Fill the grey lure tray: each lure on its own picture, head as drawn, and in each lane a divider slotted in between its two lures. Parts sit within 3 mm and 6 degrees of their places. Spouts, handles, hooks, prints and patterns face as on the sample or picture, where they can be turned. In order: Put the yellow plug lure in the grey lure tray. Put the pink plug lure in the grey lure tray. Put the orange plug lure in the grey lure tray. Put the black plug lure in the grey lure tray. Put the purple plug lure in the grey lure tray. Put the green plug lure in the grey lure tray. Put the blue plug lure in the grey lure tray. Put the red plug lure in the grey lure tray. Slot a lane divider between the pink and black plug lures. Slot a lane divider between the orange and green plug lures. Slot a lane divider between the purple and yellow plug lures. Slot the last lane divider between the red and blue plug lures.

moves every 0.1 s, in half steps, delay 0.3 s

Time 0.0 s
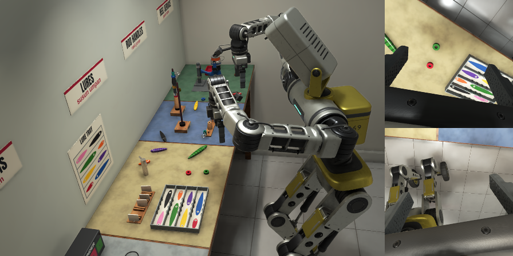C533 R531682616500600500492500600110e584639664 L505707556500600500508500400110e524665487

hold
B500500498
B500500492
B499500485
B498500477
L501500502 B498500469
R501500502 B498500461
B498500455
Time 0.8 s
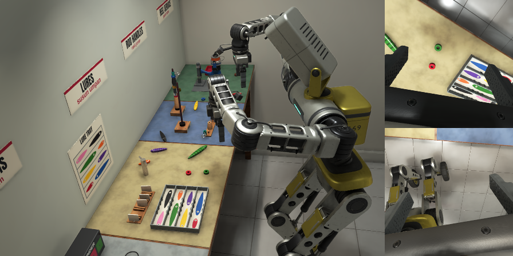C533 R533682618500600500495500600110e589639665 L505707559500600500505500400110e522665491

B497500448
B497500442
B496500437
B496500432
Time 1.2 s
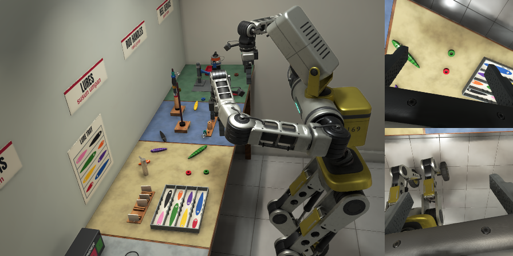C533 R545682628500600500509500600110e606639666 L509707573500600500491500400110e517665502

R503500500 L501500501 B496501427
B496501423
B495500421
B495500418
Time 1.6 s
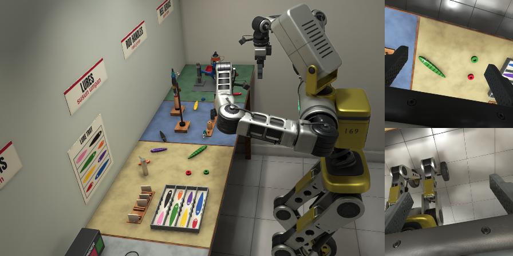C533 R562682637499600500526500597110e632639663 L516707589500600500474500403110e511665521

B495500416
B495501415
B495501416
B495500416
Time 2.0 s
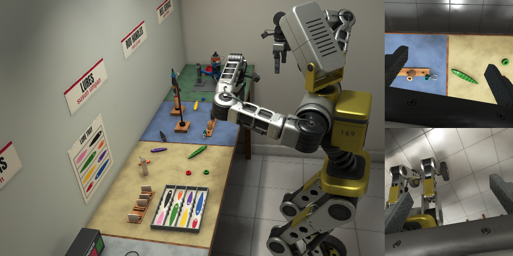C533 R590682645499600500551500586110e661639653 L533707612500600500449500414110e510665545

B496500418
B496500420
B496501422
B495500425
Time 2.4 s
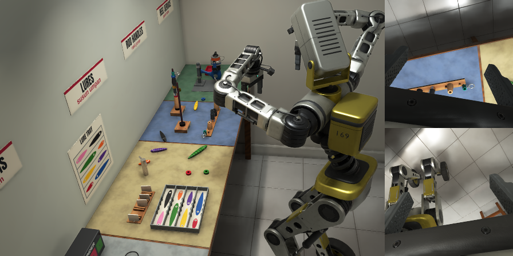C533 R614682646499600500569500573110e688639636 L551707626500600500431500427110e514665569

B496500430
B496500435
B497501440
B497500445
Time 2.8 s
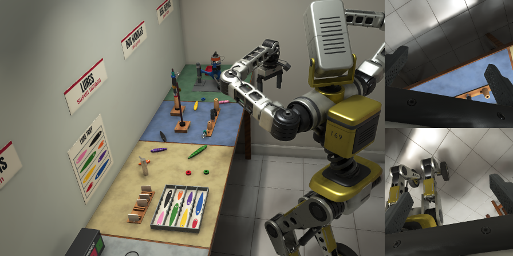C533 R638682641499600500583500555110e707639615 L572707636500600500416500445110e523665588

B497500452
R498500502 L498500500 B497500459
B498500466
B499500473
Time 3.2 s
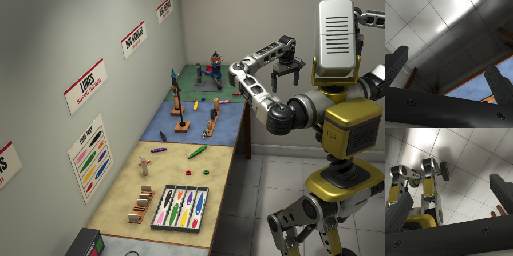C533 R657682633499600500592500538110e718639597 L591707641500600500408500462110e532665601

B499500481
B499500489
B502500494
R498500501 L498500501 B510500491
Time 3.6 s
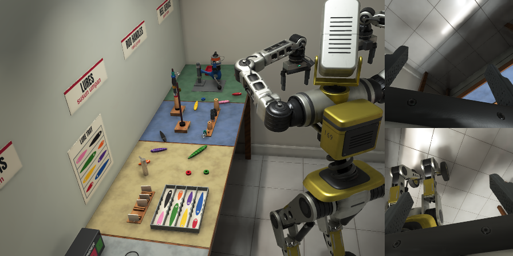C533 R664682629500600500595500531110e723639588 L599707642500600500405500469110e537665607

B523500481
B538499468
R501502504 L501502504 B550498458
B557497451
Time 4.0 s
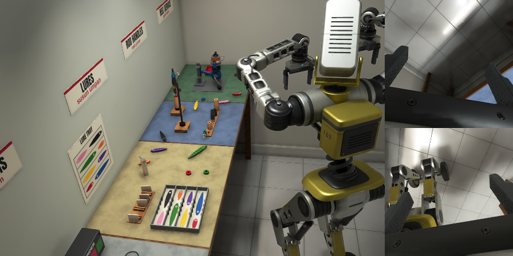C533 R665682630500600501596500528110e723639588 L601707644500600500404500472110e538665614

B560497448
L502500499 B559498449
B554498454
B545498462
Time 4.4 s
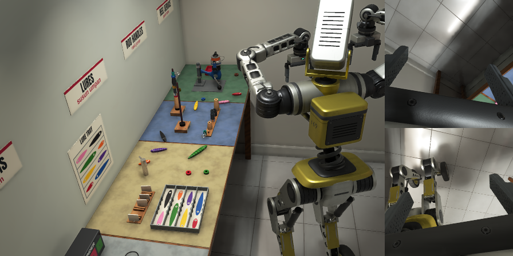C533 R673682646500600500599500513110e723639595 L611707670500600500401500487110e544665646

B533499472
B518500483
R498498497 L496498498 B506500496
B501500509
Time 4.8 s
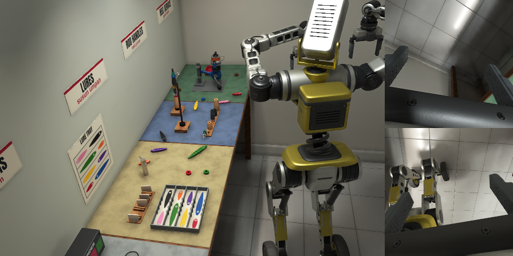C533 R680682658500600500600500502110e724639602 L621707689500600500400500498110e552665673

B503500520
B507500530
B510500540
R498500501 B512500550
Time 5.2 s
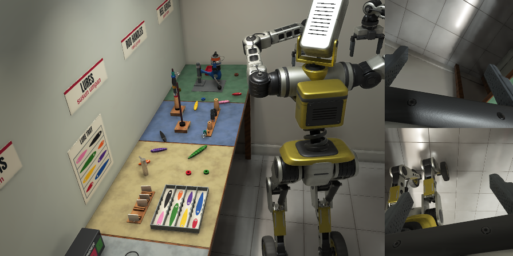C533 R678682661500600501600500503110e723639606 L619707691500600500400500497110e550665674

L497500499 B514501558
B516501564
R499500503 B517501570
B518501575
